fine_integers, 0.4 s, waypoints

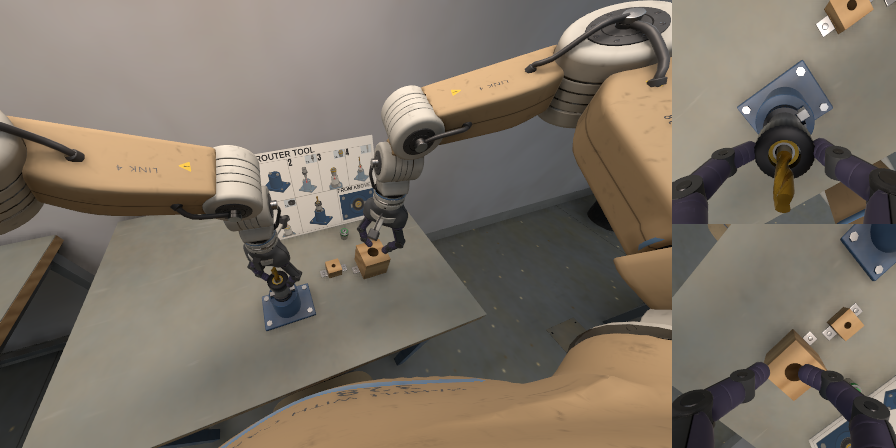R 373 -221 200, 0 0 -100, 72 70 0, 23, tips 0 -20 146, 0 20 147. L 377 29 162, 1 0 -100, -53 -85 -1, 42, tips 0 30 145, 0 -29 146. Base. Head -17 48. Camera 93 -26 645, 64 -20 -75, -30 -95 0
37343,-22082,20031,-12239,-28922,-36,2325,0,-2011,14627,0,1974,14692,37719,2933,16249,-30172,8616,-85,4208,0,3018,14529,0,-2851,14565,0,0,0,-3050,8377

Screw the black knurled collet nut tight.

37330,-22065,20022,-12240,-28924,-29,2320,0,-2011,14631,0,1964,14697,37683,2915,16313,-27218,15638,-64,3303,0,3118,14528,0,-2966,14568,-3,-19,-1,-3047,8377
